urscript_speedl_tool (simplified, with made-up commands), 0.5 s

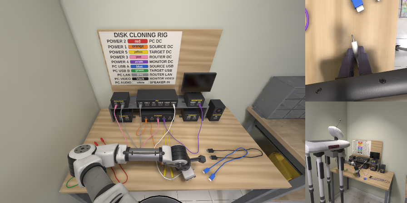R 187 656 249, 37 92 9, 25 0 -97, 10. Base. Camera 671, 0 61 79, 100 0 0

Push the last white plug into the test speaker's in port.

speedl(in_tool([0.052, -0.025, -0.085, 0.01, 0.00, -0.04]), a=5)
rq_move(255)
set_base([0.000, 0.000, 0.000])
